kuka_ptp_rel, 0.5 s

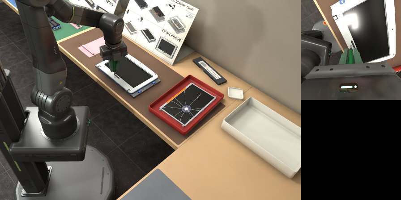R joints -55 10 112 1 58 -59, 289 217 83, -1 1 -100, 92 39 0, 17. Torso joints 348. Base. Camera 370 -765 900, 7 69 -72, 100 -4 5

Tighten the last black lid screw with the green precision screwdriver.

PTP_REL {A1 0.19, A2 0.32, A3 -0.43, A4 0.18, A5 0.74, A6 -63.48}
GRIP(0.0)
